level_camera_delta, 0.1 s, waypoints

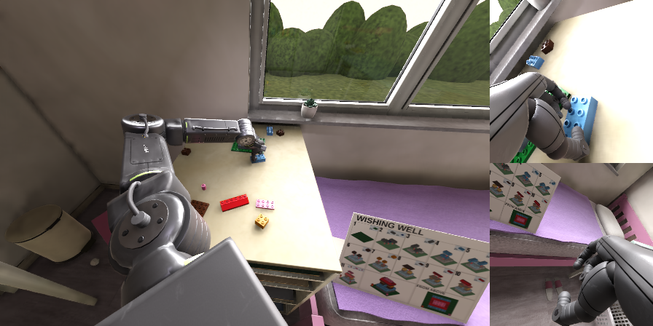R 571 413 -256, 0 100 0, 73 0 68, 22, tips 14 15 90, 13 63 92, 5 37 62, -8 34 55, -18 33 50. L 58 468 573, 1 100 1, -52 1 -86, 16, tips 14 -18 91, 14 -58 91, 5 -37 60, -8 -34 54, -18 -33 48. Base. Head 55 41. Camera 1299, 0 66 75, 100 0 0

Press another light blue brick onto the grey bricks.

R500500500500500500501t500500500i500500500m500500499r500500498l500500500 L492468526500516500485t500496499i501506498m500500497r499500499l500500498 B501500500 E497500
